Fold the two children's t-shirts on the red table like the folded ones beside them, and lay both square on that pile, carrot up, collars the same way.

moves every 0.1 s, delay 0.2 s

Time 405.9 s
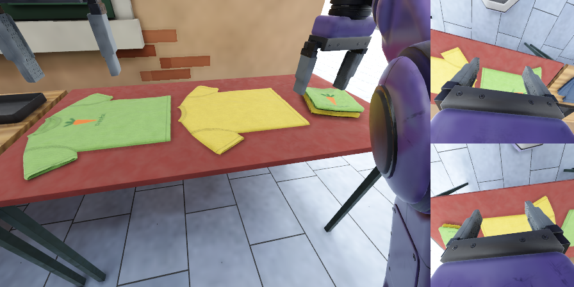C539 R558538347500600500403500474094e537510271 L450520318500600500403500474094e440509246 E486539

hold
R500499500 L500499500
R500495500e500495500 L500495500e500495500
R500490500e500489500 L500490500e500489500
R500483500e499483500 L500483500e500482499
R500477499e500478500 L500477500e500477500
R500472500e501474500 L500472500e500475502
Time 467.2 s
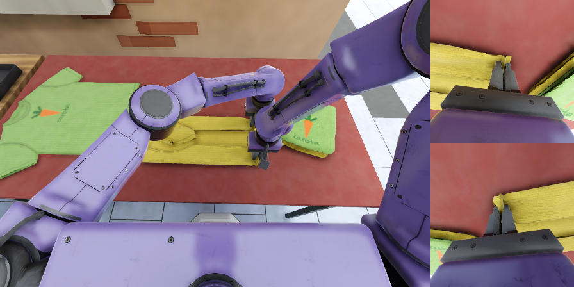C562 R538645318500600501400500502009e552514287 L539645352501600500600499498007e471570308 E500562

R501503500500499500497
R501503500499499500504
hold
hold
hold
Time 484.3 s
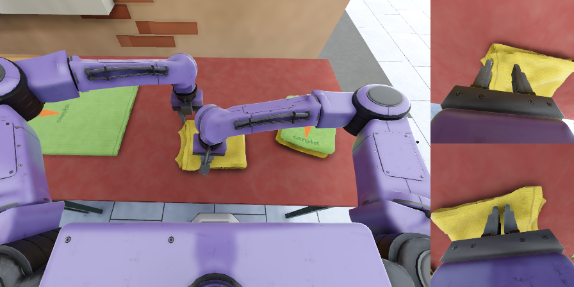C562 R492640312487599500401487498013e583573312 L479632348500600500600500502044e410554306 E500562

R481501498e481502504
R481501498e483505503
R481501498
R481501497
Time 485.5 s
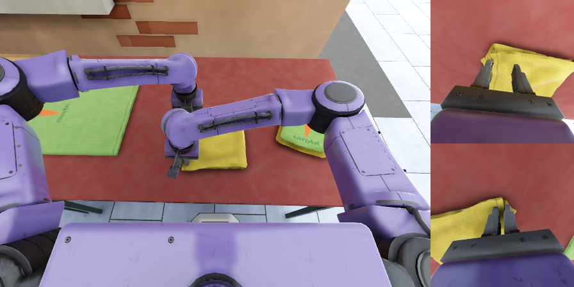C562 R473641310487599500401487498013e563574314 L479632348500600500600500502044e410554306 E500562

R491485502500500496500
R493479503500500496500
R495480502500500496500e488486499
hold
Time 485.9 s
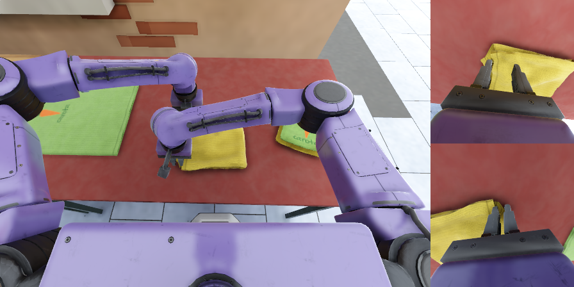C562 R468638310490600499400490498013e556571314 L479633348500600500600500502044e410554306 E500562

hold
hold
hold
R506499501500500499540 L501502499500500500516
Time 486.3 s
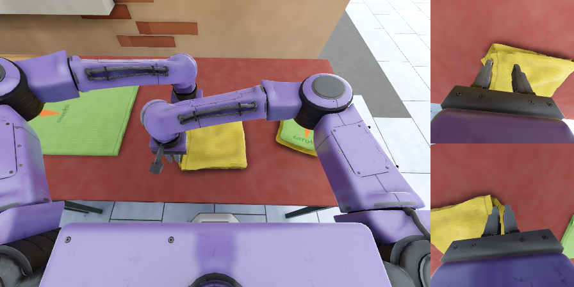C562 R467634310493600500400493498013e554569314 L479633348500600500600500502044e410554306 E500562

R512499502500500498540 L502504499
R518499504501500497540 L503506498
R521500504501500497511e514497501 L504507498
R522501504500500496500e516499501 L505507497
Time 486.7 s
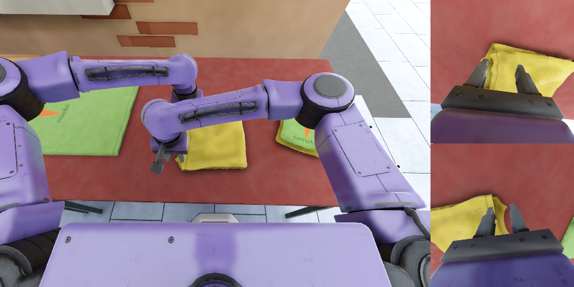C562 R469634311494600500400494498049e556569314 L479633348500600500600500502060e411554306 E500562

R522502503 L505508497
R520505503500500497500 L505508497
R518509502 L504509497
R515511502500500498500 L504507497
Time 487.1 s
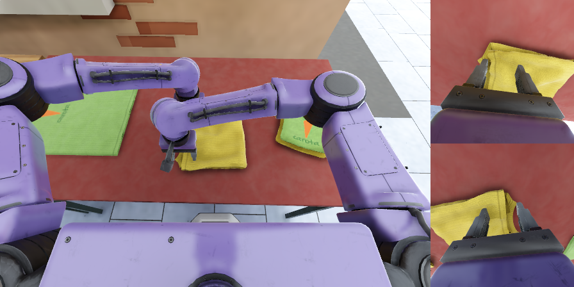C562 R477635312498600500400498498060e562568314 L481636347500600500600500502060e412556307 E500562

R512511501 L503506498
R508508500
hold
R501501500
